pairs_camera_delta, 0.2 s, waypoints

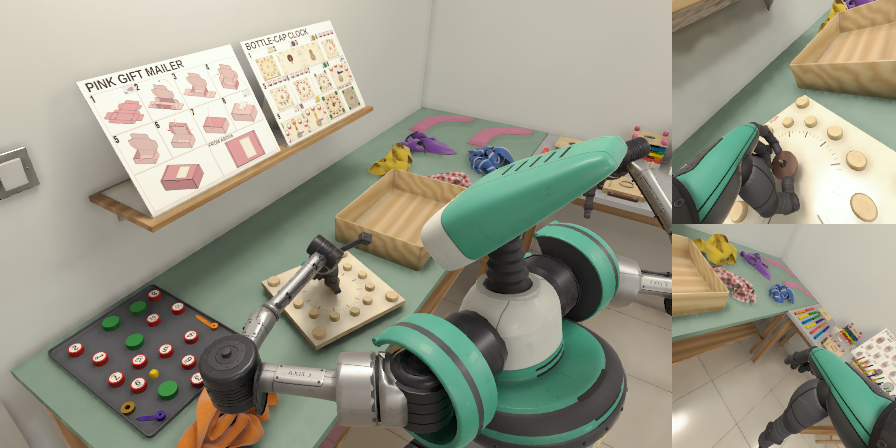R 658 -57 1219, -3 84 54, 17 -53 83, 96, tips 15 -12 123, 21 106 124, 4 106 125, -13 107 122, -28 104 102. L -11 154 1166, 20 78 60, 39 50 -77, 21, tips 17 -22 107, 17 -71 107, 6 -45 63, -10 -42 56, -22 -42 51. Base. Camera 824, 1 -84 -55

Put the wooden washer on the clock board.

R: position x=+0 y=+0 z=+0 thumb thumb_x=+0 thumb_y=+0 thumb_z=+0 | L: position x=+0 y=+3 z=+3 rotation rx=+0.2 ry=+0.0 rz=-0.1 grip=-15 thumb thumb_x=+1 thumb_y=-6 thumb_z=-1 index index_x=+1 index_y=+6 index_z=-2 middle middle_x=+0 middle_y=+0 middle_z=+0 ring ring_x=+0 ring_y=+0 ring_z=+1 little little_x=+1 little_y=+1 little_z=+1
